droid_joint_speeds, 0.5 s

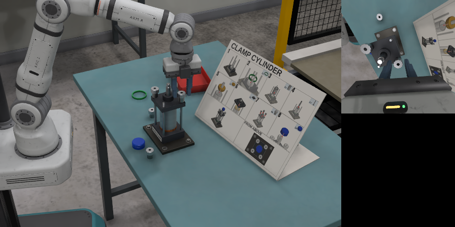R joints 13 15 91 0 74 -109, 552 -115 192, 0 1 -100, 100 10 0, 35. Torso joints 390. Camera 336 -1386 1027, 12 81 -58, 99 -14 0

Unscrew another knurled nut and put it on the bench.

[0.00, 0.00, -0.01, -0.01, 0.01, 2.22, 0.68, 0.000]
